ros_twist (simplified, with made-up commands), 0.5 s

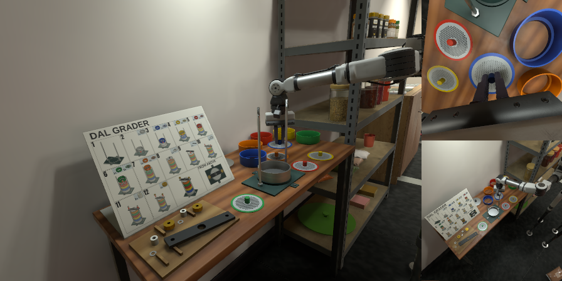R 603 452 80, -1 0 -100, 77 64 -1, 15. Base. Camera 74 1286 407, 73 -62 -30, -67 -74 -9

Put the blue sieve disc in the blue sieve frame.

twist: {linear: {x: 0.090, y: 0.174, z: 0.009}, angular: {x: 0.00, y: 0.00, z: 0.00}}
gripper: {position: 0.000}
cmd_vel: {linear: {x: 0.000, y: 0.000}, angular: {z: 0.000}}
